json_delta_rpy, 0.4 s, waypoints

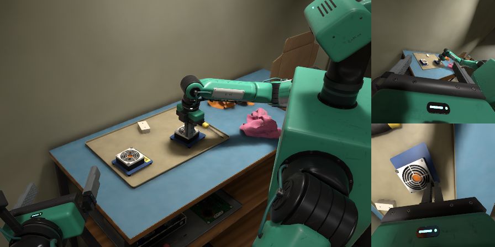R 484 -388 60, -1 -1 -100, -86 51 0, 7. L 499 350 415, 35 -93 -7, -88 -35 33, 110. Base. Camera 163 742 853, 24 -81 -53, -95 -32 5

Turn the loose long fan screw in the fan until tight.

{"right": {"position": {"x": -0.5, "y": 0.1, "z": 0.2}, "rotation": {"roll": 0.3, "pitch": -0.2, "yaw": 8.1}, "grip": 0.20}, "left": {"position": {"x": 0.1, "y": 0.1, "z": -0.1}, "rotation": {"roll": 0.0, "pitch": -0.1, "yaw": 0.0}}, "base": {"forward": -0.1, "left": -0.2, "turn_left": 0.0}}
